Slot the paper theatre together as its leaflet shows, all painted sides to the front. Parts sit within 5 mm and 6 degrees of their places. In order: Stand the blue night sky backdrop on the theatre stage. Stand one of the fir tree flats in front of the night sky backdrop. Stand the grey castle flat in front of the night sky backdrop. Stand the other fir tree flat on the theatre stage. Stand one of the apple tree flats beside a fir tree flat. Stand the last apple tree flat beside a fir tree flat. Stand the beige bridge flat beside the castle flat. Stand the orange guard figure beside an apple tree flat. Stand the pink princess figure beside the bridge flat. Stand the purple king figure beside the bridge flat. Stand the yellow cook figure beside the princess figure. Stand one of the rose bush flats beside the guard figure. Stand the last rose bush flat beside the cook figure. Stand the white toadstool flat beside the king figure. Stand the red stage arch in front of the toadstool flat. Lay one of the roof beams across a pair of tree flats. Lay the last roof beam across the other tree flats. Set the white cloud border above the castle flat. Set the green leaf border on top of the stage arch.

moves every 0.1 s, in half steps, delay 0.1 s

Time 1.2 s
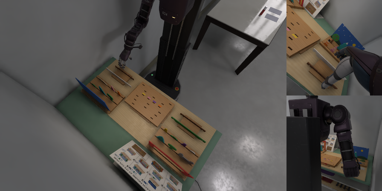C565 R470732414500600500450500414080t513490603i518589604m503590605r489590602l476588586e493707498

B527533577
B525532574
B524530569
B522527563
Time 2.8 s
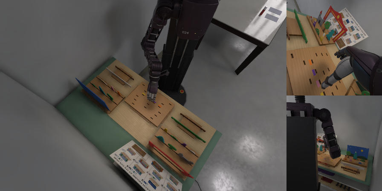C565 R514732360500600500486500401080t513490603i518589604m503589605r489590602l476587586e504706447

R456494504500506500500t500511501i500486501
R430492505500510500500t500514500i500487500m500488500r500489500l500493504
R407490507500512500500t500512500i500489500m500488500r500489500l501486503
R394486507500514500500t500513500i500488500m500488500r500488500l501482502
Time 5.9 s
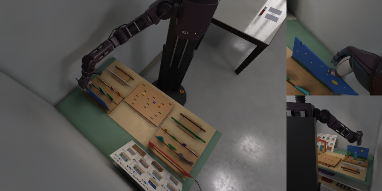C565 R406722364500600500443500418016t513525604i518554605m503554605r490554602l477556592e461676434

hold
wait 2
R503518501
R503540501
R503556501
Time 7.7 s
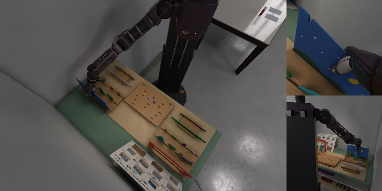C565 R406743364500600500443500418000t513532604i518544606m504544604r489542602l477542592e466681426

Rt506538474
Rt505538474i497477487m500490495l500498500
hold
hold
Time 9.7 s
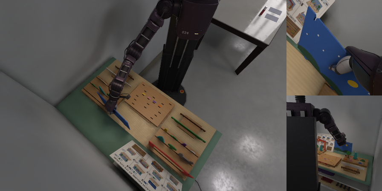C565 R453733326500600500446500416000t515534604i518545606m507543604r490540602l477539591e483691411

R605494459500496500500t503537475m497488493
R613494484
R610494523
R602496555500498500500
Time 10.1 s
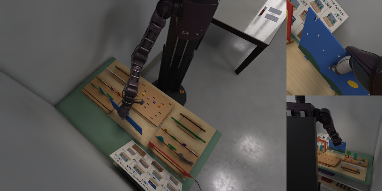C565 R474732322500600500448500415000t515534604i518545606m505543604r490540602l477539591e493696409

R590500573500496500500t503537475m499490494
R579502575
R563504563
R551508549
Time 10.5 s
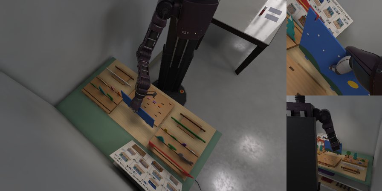C565 R489732334500600499449499414000t514534604i517545606m505543604r490540602l477539591e497701419

R536514535502498499500
R524516523
R513510511
hold
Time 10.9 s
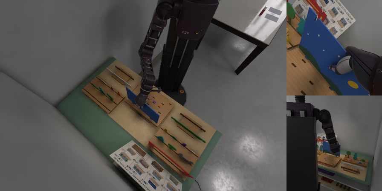C565 R495735340500600500450500413000t514534604i517545606m505543604r490540602l477539591e501705427

R503500501t502537476i498475486
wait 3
R503504501502494499500
R501510502503488498500
R500510500503490498500
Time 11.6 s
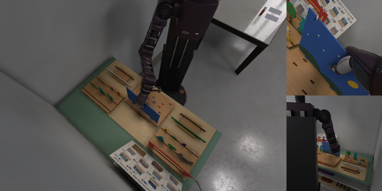C565 R495736340501600501452501412000t514534604i518545606m505543604r490540602l477539591e500704427

hold
hold
hold
hold
hold
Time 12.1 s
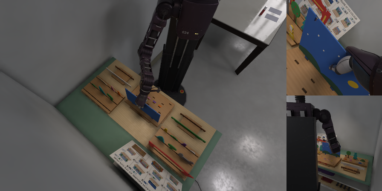C565 R495737340502600502455503411000t514534604i518545606m505543604r490540602l477539591e499704427

R503500501
R502504499501500502500
R502506499
R503506501
R503506501
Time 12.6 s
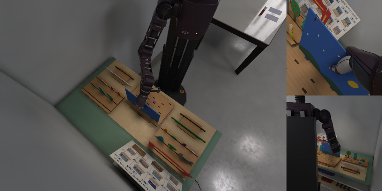C565 R495738340501600503455503411000t514534604i518545606m505543604r490540602l477539591e499704427

R501506502
R503506501
R503506501
R503506501t501537476m500489493r500498499
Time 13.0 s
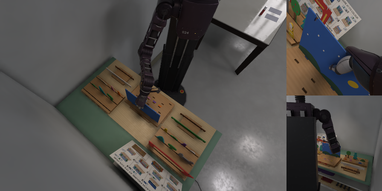C565 R495739340501600503455503411000t514534604i518545606m505543604r490540602l477539591e500704427

R503506501
R503508501
Rm502491495r500497499
R503502501
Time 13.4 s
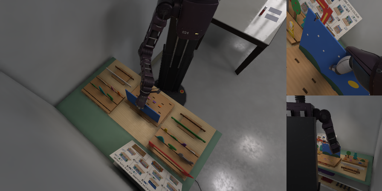C565 R495741341501600503455503411000t513534604i517545606m502542604r490540602l477539591e500704428

hold
Rm498487491r501496499
hold
R503500501t500529484i498481490m498489494r501497499
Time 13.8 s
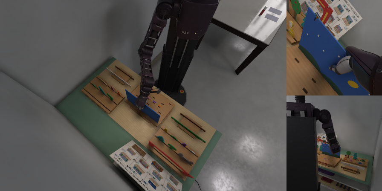C565 R495741341501600502455503411000t514534604i518545606m506543604r489540602l477539591e500704428

Rt500511496i500493497m501496498r500499499
R501498502t500499500i500501500m503502501r500501500l500501500
Rt500497500i500503500m502504501r500505500l499503500
R502496499t500496500i500505500m502506501r500505500l499505500
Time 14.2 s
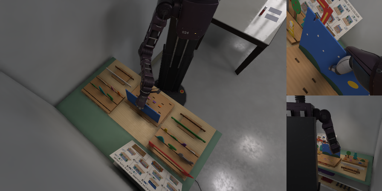C565 R495741341501600502455503411000t514532604i518546606m505543604r489540602l477539591e500704428

R502494499t499492499i500510499m501511500r500511500l499513501
R502492499t499494500m499507500l500513501
R503484501495498503500i499504499m497504500r500508500
R504474502491498508500i499500500r500505500l501505500
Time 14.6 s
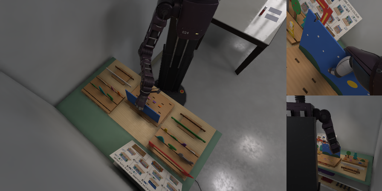C565 R495740341501600502455503411017t513525604i518555605m506554605r489551602l476553592e500704428

R505462504485500513500
R505454504479500516500m499501500r500501500
R505450504475500521500t500501500
R505450504477500520500
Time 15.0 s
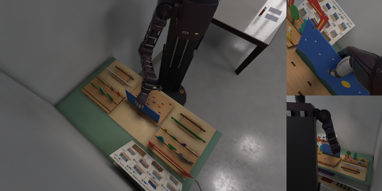C565 R495732341492599490456488411018t513524604i517554605m504554605r489555602l477556592e500705432

R505452502485500513500
R504460500
R502468499498500501500
R502476499
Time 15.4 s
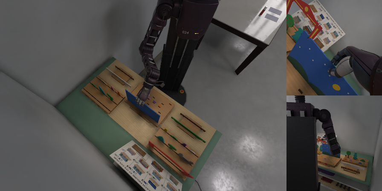C565 R496723341484597481457476413017t513525604i517554605m504554605r489555602l477556592e500705433

R503486501
R503494501
hold
hold
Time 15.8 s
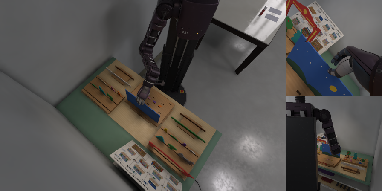C565 R496721341484597481457476413017t513525604i517554605m504554605r489555602l477556592e500705433

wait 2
Rt499496501i501505502m500502501r500499499
Rt499486502i501516502m500511502r501491494l501496498
Rt500474501i502524501m501523502r502479477l505483489
Rt500470498i502528498m501530500r502481465l506477474
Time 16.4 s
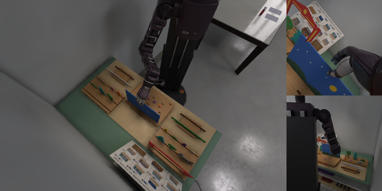C565 R496721341484597481457476413043t512512606i518569607m504565607r490543594l479549589e500705433

Rt501477497i502520497m502524498r501490465l504484466
Rr501499477l501493473
Ri500503499r500500491l500500486
Rm500502500
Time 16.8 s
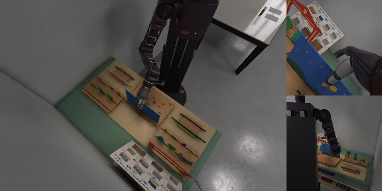C565 R496721341484597481457476413080t513490603i520589604m506589605r492533558l482532554e500705433

R500498500t500505501i500495501m500494500r500501497l500501496
R491488505500502500500t500512501i500488501m500488500
R476478514t499516501i500487500m500488500r500501498l500500498
R450482526502504496500t500513500i500489500m500488500
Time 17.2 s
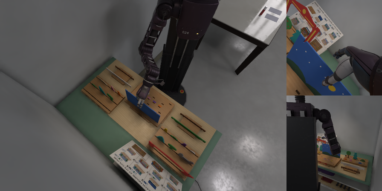C565 R493719342484597481457476413065t513500605i520577606m506579605r492534555l482533550e499705433

R429492538504506495500t500512500i500489500m500488500
R415498546504508495500t500513500i500488500m500488500e444476543
R408498548504508495500t500513500i500489500m500488500
R404498550504508495500t500511500i500488500m500488500
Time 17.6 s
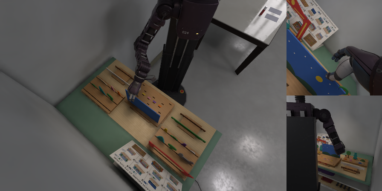C565 R477718350487598485452480415036t513515605i520564605m506565605r492534555l482533550e488700441

R404500550504508495500t500509500i500495500m500490500
R406502549504506495500t500503500i500494500m500495500
R405504547504508495500t500503500m500497500
R405510547504508495500t501509497i499493498m500495498r500500499l500500499
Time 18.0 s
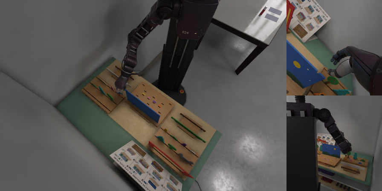C565 R457718360490599488447485417020t513523605i520556606m505555605r492534555l482533550e479694451

R404516545507508496500t500502500i500498500m500499500r500499500l501500500
R405524543507508496500t501511497i499494498m499494498r500500499l500500499
R405528540504508495500t499496501i500502501m500501501r500500501l501500500
R407532539504508495500t499496501m500502501
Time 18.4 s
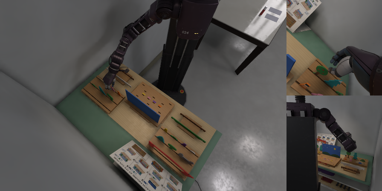C565 R438723369493599492442490419008t513530603i519551604m505551604r492534555l482533550e474688456

R409536538504508495500
R419534532505508497500
R431530525503506498500
R453526518502504499500
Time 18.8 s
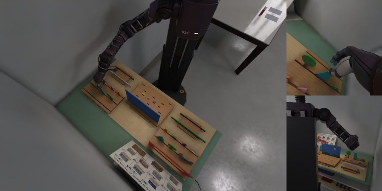C565 R421730376496600495438494422017t512524605i519554606m505554605r492534556l483533550e469683456

R470520512
R488512507500502500500
hold
hold
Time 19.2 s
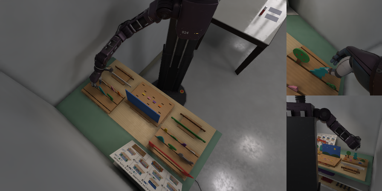C565 R417733378497600495437495422017t512524605i519554606m505554605r492534556l483533550e468683455

hold
R502514499
R502530499
R502542499
R503546498
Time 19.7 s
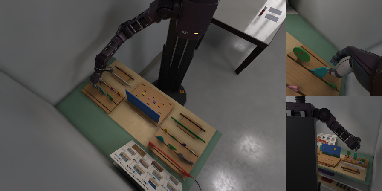C565 R417737378497600495437495422017t512524605i519554606m505554605r492534556l483533550e469685453

R503548498501500502500
R503548501t500506500i501494500m500494500
R503534501
R503524501t500506500i500494500m500494500
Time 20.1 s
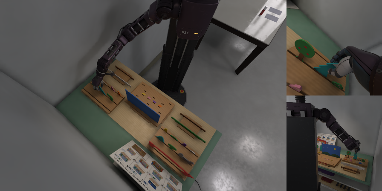C565 R417746378496600496437495422012t512527605i520551606m505552606r492534556l483533550e471687450

Rt500505500i500493500m500494500
R502504499t500505500i500494500m500494500
Rt500505500i500494499m500494499
Rt501504499i499497499m500498499
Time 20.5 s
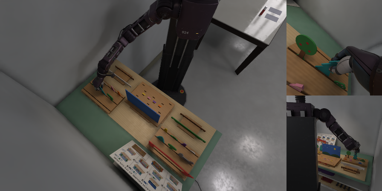C565 R417748378496600496437495422001t512531605i521545606m505545606r492534556l483533550e472688449

Rt501509497i498496498m500497498r500500498l500500499
Rt502514494i498494497m499496496l500500498
Rm499495496r500500497
Rt502514495i498492497m499493497l500500498
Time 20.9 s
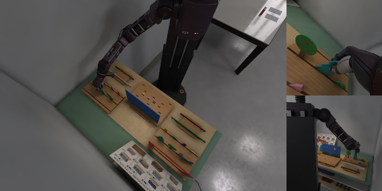C565 R417749378496600496437495422000t512533605i520545606m505545605r492534554l482533549e472688449

Rt501513495r500500498l500500498
Rr500500498
Rr500500498l501500498
R504486500
R504466500r500500498l500501498
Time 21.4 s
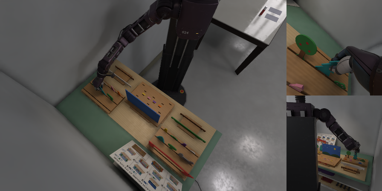C565 R417748378496600496437495423000t512532604i520544606m505545606r492534551l483533546e472688450

R510442501
R523424503
R546416508498500501500r500501498l500501499
R571420512497500502500
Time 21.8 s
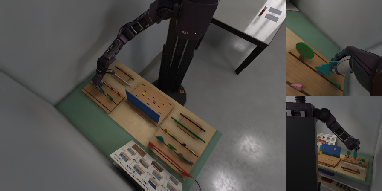C565 R419736378496600496437494423000t512532604i520544606m505545606r492534549l482534544e471685457

R591428515497500502500
R602436514497500502500
R606450509497500502500r499501499l500501499
R611466501497500502500
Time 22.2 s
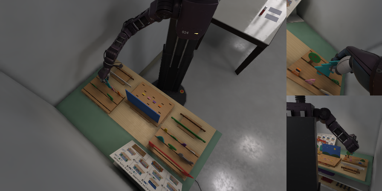C565 R437722381494600493437491423000t512532604i520544606m505545606r492534548l482535543e478687467

R617482491
R619496483498500501500
R621508478497498502500
R619514474497498502500
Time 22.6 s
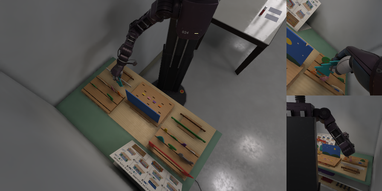C565 R460719380492599491437488423000t512532604i520544606m505545606r491535547l482536543e489695467

R607522474497500502500
R590530472
R567538472498500501500
R543540474
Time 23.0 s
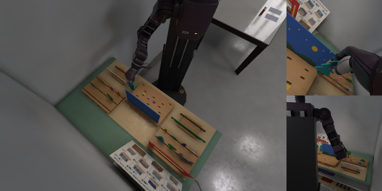C565 R480724375491599489437485424000t512532604i520544606m505545606r491535547l482536543e502702463

R523542476
R511542478e509506488
R502542478e503504489
R495544480e500504488
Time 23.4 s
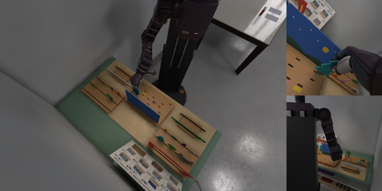C565 R484733370491599488437485423000t512532604i520544606m505545606r491535547l482536543e505704460

R492540482498500501500
R491534484
R494522490
hold
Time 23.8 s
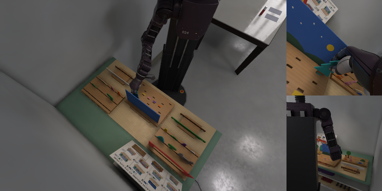C565 R482740367490599488437485424000t512532604i520544606m505545606r491535547l482536543e505705457

hold
R502500499
hold
hold
R501502497501504502500
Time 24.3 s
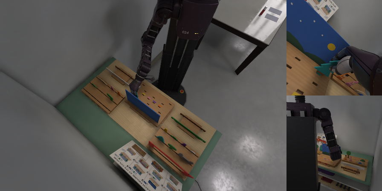C565 R481741366490599488437484424000t512532604i520544606m505545606r491535547l482536543e505705457

R501504493501508502500
R502504495501508502500t503513495i499494498m500493496r500501500
hold
hold
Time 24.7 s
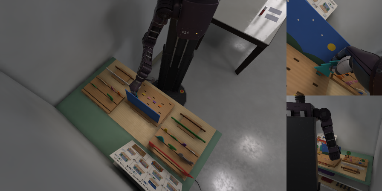C565 R481742366489599489434484426000t513532604i521544606m506545605r491536547l482536543e507706456

R502500499
hold
hold
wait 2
R502502499
